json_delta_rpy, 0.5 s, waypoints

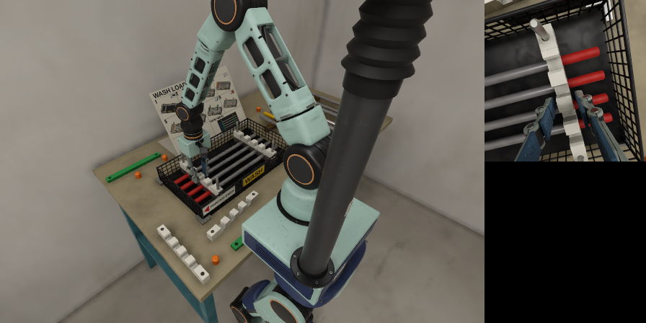R 460 35 61, 0 0 -100, -1 100 0, 38. Base. Camera -178 425 752, 54 -53 -65, -70 -71 -1

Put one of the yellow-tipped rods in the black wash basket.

{"arm": {"position": {"x": -0.2, "y": 0.1, "z": 48.2}, "rotation": {"roll": -0.1, "pitch": -0.1, "yaw": 0.0}}}
